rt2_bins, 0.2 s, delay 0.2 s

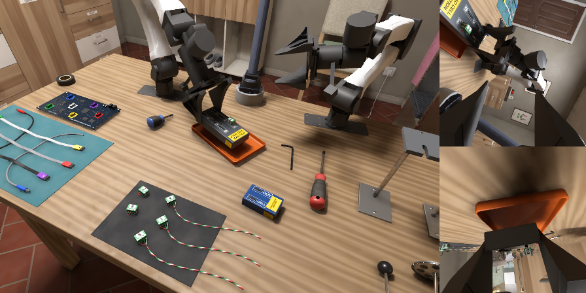R 218 -89 49, 35 56 -75, -85 53 -1, 70. L 186 85 212, 3 -98 -19, 9 -18 98, 75. Camera 813 81 481, -73 -16 -67, -25 97 5

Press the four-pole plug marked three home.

0 128 128 126 128 128 128 53 128 128 128 128 128 128 2
